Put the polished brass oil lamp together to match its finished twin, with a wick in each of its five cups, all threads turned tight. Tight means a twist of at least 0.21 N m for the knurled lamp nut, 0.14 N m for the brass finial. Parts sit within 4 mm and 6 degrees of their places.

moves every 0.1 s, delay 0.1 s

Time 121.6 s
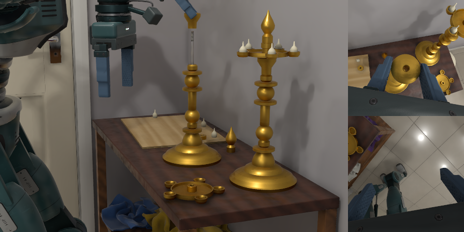C513 R470551516500600500473500404110e408503475 L513522642564577493489500401046e455490717

hold
L500501500
L501503500
L501504501
L500505501
L499505500
L500504500
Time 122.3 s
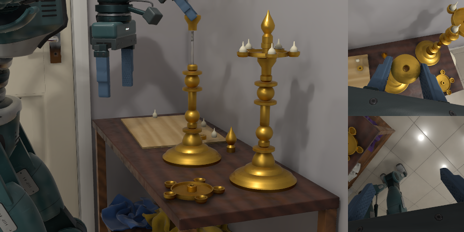C513 R470551516500600500472500404110e408503475 L513523642563577493489500401046e455491718

L500503500
L500503500
L500502500
L500501500
hold
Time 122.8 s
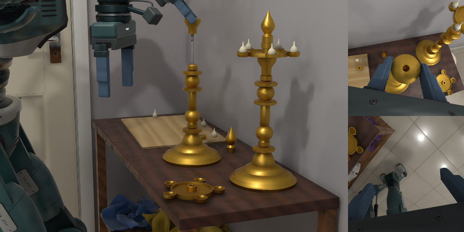C513 R470551516500600500472500404110e408503475 L513525642564577493489500401046e455492718

hold
L499506500
L499514500e500504501
L500525500e500509502
L500533500e500514503
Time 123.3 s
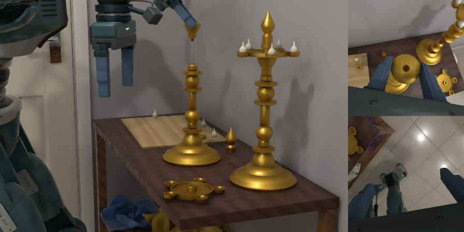C513 R471550516500600500472500404110e408503475 L513529642564577493489500401046e456493718

L499535500
L499530500
L499522500
L499514500
L499507500
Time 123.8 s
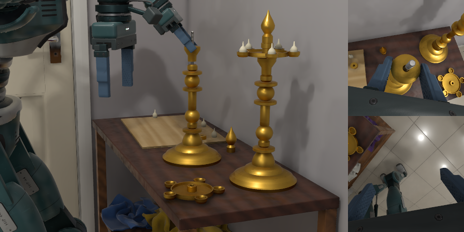C513 R471551516500600500472500404110e408503475 L513545642564577493489500401046e456500719

L499504500500500500515
hold
L500500500
hold
hold
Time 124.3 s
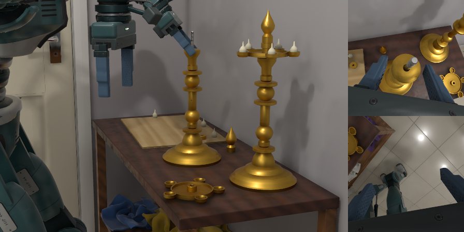C513 R470551516500600500472500404110e408503475 L513546642564577493489500401061e456502719

hold
L493492501
L485484501
L475476499500502500500
L469478495500504500478e495485503
L470500482500508500500
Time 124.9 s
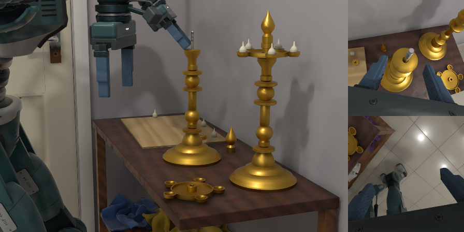C513 R470551516500600500472500404110e408503475 L507540642564577492488500401061e454499720

L475525469500513501500
L482540462500515501500
L489542461500516500500
L494543460500516500500e516523476
L499543460500516500500e515521474
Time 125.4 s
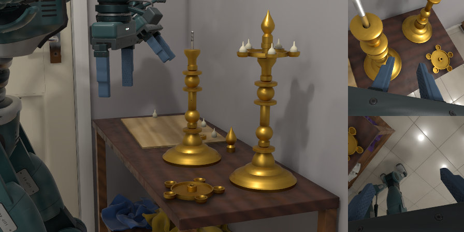C513 R470551516500600500472500404110e408503475 L496552627560577478466500406039e460505714

L504543460500515500500
L507543461500515500500
L508542461499515500500
L508542461499516500500
L508543461500516500500e507520470
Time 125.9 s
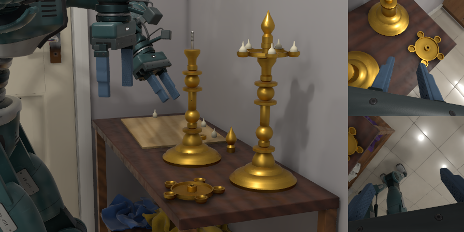C513 R470550516500600500472500404110e408503475 L498575606552577463442500419039e467517700

L508542462500515500500e507516468
L508542463499514500500e505516467
L507539466499514500500e504513467
L506530473500511500500
L505520481500507499500
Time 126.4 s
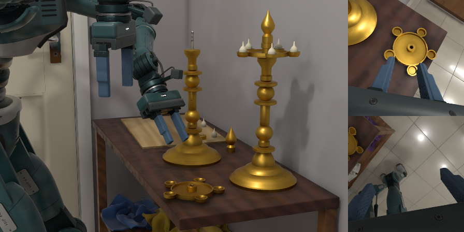C513 R470550516500600500472500404110e408503475 L501597586539577450422500438039e470527683

L504512489500504499500
L502508494500503500500
hold
hold
hold
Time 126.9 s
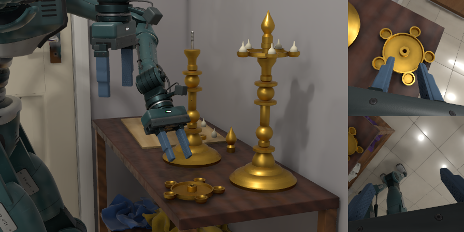C513 R470551516500600500472500404110e408503475 L503604580535577447417500445039e470529676

hold
L504507496
L508515490
L511524484499500500500
L514529481
L513527482
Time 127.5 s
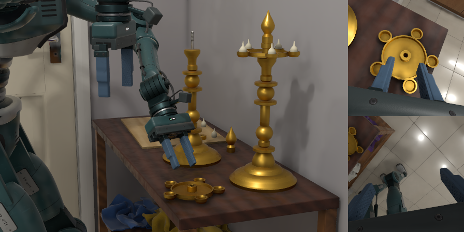C513 R470551516500600500472500404110e408503475 L506609576535577446417500445039e470532670

L510520486500499500500
L506513491
L503507495
L502503498
hold
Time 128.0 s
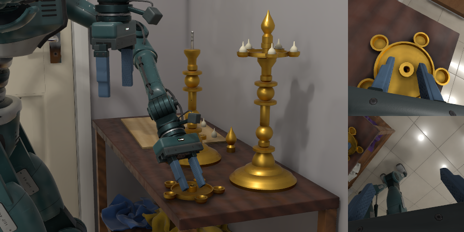C513 R470551516500600500472500404110e408503475 L510619569536576446417500444039e467537658

hold
L499500500500500500462
hold
L500500500
hold
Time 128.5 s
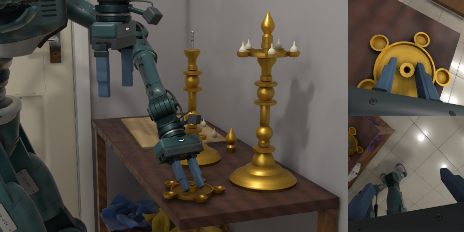C513 R470551516500600500472500404110e408503475 L511619569536576447417500444027e467537658

hold
hold
hold
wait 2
L500489500
L500477501e508484509
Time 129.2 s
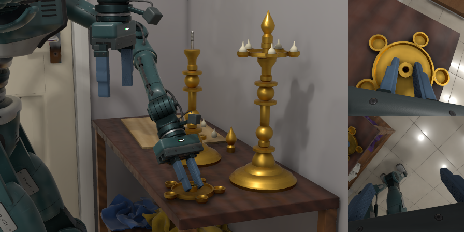C513 R470551516500600500472500404110e408503475 L511619569536577447417500444024e467537658

L501461505500497500500e512476516
L500452511500494500500e512475524
L501447516499492500500e510475529
L502446519499490500500e508474528
L502446520500488500500e506474525
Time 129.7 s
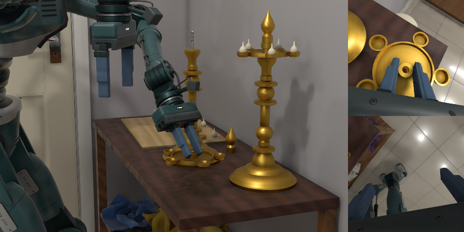C513 R471550516500600500472500404110e408503475 L511597575541577451423500436024e472526668

L502446520500488500500e505473521
L502446520500489499500e504470519
L502446520500489499500e502470519
L502446520500488500500e501470515
Re500499500 L502446521500488500500e499471515
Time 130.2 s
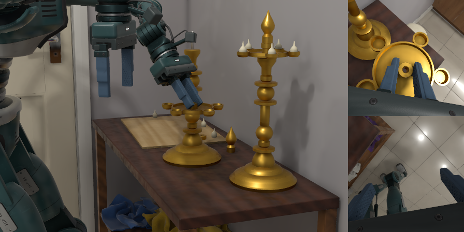C513 R471550516500600500472500404110e408503475 L512569586551577461438500421024e474512680

Re500499500 L502447521500488500500e498471514
L502446521499488500500e497470511
L501447521500488500500e496471510
L501447522500488499500e494468512
L502450527500487499500
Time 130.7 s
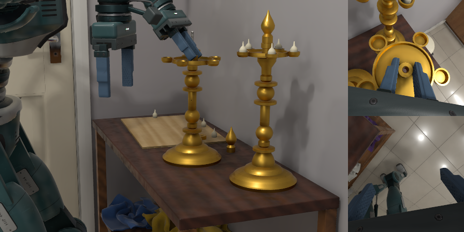C513 R471551516500600500472500404110e408503475 L512542597558577473457500410024e473496687

L502453532500486500500
L502462541500486500500
L502472549500485499500
L502486554500485499500e483492535
L502496556500486500500e481497537
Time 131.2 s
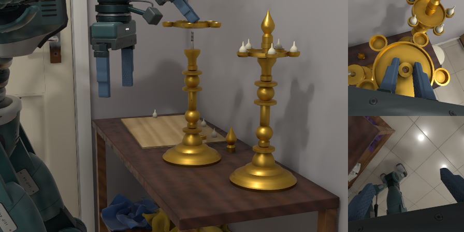C513 R471551516500600500472500404110e408503475 L513523618563577488481500402024e467485697

L502504553500488500500e481504536
L501507547500490500500e482506531
L500506533500493500500
L500503520500495500500
L500501509
